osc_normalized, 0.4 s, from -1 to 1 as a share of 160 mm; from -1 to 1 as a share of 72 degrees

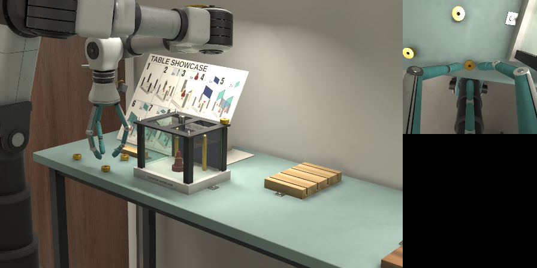R 352 46 55, -1 0 -100, -37 -93 0, 36, tips 0 -24 199, 21 12 199, -21 12 199. Base. Camera -796 -1332 637, 72 64 -28, 67 -74 1

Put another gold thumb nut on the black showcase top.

[0.000, 0.007, -0.069, 0.000, 0.000, 0.000, 0.59, 0.000, 0.000, 0.000, 0.000, 0.000, 0.000, 0.000, 0.000, 0.000, 0.000, 0.000, 0.000]
